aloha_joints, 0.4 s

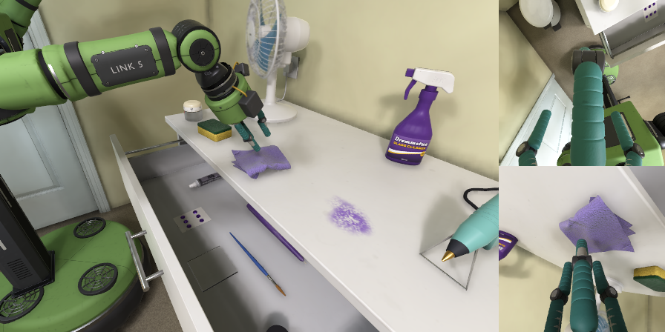R joints 73 83 -63 75 93 -65 98, 534 -570 290, 58 4 -82, -78 32 -54, 35. L joints 138 -10 -109 33 140 -115 47, 451 -30 562, 0 0 -100, 0 -100 0, 102. Torso joints 596. Camera 239 -963 515, 49 70 -52, 83 -56 3
[2.414, -0.179, -1.907, 0.576, 2.440, -2.012, 0.814, 1.00, 1.272, 1.441, -1.092, 1.305, 1.624, -1.136, 1.711, 0.34, 0.596]

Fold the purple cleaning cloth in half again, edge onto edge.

[2.414, -0.182, -1.907, 0.572, 2.439, -2.013, 0.813, 1.00, 1.294, 1.424, -1.104, 1.700, 1.234, -1.270, 2.163, 0.34, 0.595]
